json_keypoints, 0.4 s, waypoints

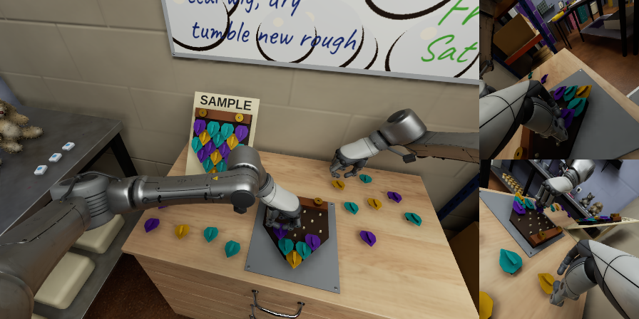R 696 -283 49, 4 6 -100, -14 99 5, 5, tips 17 35 122, 19 66 123, 7 47 80, -11 44 71. L 487 -74 49, -1 0 -100, 7 100 0, 0, tips 18 -41 122, 19 -60 123, 7 -49 67, -12 -47 60. Base. Camera 139 6 636, 72 7 -69, 9 -100 0
{"right": {"points": [690.6, -290.2, 169.2, 697.7, -295.2, 48.8, 694.3, -270.7, 50.2], "thumb": [17.2, 35.5, 122.2], "index": [18.8, 65.9, 123.4], "middle": [6.6, 47.0, 79.9], "ring": [-10.7, 43.6, 71.0]}, "left": {"points": [489.1, -74.6, 168.6, 488.2, -64.4, 48.6, 486.7, -84.3, 48.6], "thumb": [18.2, -41.4, 122.1], "index": [19.2, -59.7, 123.0], "middle": [7.1, -48.7, 67.5], "ring": [-11.6, -46.8, 60.2]}, "base": [0.0, 0.0, 0.000]}

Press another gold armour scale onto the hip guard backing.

{"right": {"points": [690.3, -289.6, 165.2, 697.7, -295.4, 44.9, 694.3, -270.6, 46.1], "thumb": [17.4, 35.2, 122.3], "index": [19.3, 65.1, 123.2], "middle": [6.3, 47.4, 79.3], "ring": [-10.7, 43.6, 71.1]}, "left": {"points": [489.3, -73.8, 169.2, 488.6, -64.2, 49.2, 487.1, -84.1, 49.3], "thumb": [20.7, -65.1, 110.6], "index": [24.3, -38.6, 109.8], "middle": [7.1, -48.9, 67.6]}, "base": [-0.1, 0.0, 0.000]}
